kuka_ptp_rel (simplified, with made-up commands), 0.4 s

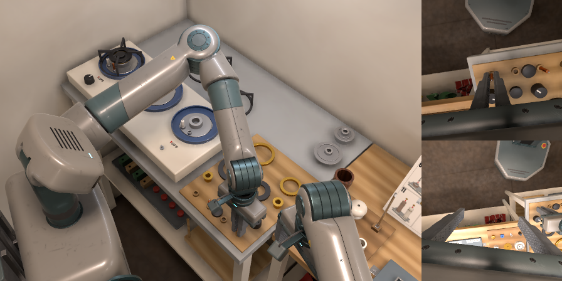R joints 124 54 -91 124 -58 100 -107, 432 -263 274, 0 0 -100, 0 100 0, 128. L joints 107 12 -110 120 -82 68 -61, 444 -13 37, -1 0 -100, -27 96 0, 10. Torso joints 646. Base. Camera 108 -522 1135, 28 58 -77, 90 -44 0

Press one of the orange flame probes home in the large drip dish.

L: PTP_REL {A1 0.96, A2 0.18, A3 1.00, A4 -0.12, A5 1.51, A6 0.73, A7 -0.54}
L: GRIP(0.3)
